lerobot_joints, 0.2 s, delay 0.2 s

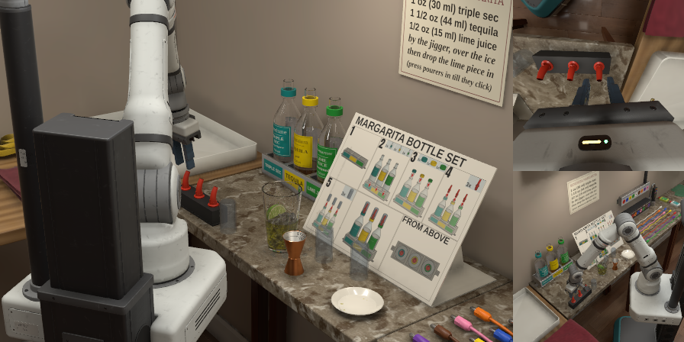R joints -19 23 118 -13 32 57, 525 131 116, 16 -7 -99, 46 89 1, 32. Torso joints 498. Base. Camera -1195 -640 865, 88 30 -38, 32 -95 0
{"j1.pos": -18.9, "j2.pos": 23.3, "j3.pos": 117.7, "j4.pos": -12.9, "j5.pos": 32.5, "j6.pos": 56.8, "grip.pos": 29, "t1.pos": 497.5, "forward.pos": 0.0, "left.pos": 0.0, "turn_left.pos": 0.0}

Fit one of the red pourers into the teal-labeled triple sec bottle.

{"j1.pos": -19.0, "j2.pos": 25.2, "j3.pos": 118.0, "j4.pos": -13.6, "j5.pos": 30.4, "j6.pos": 57.7, "grip.pos": 29, "t1.pos": 497.5, "forward.pos": -0.3, "left.pos": 0.0, "turn_left.pos": 0.0}
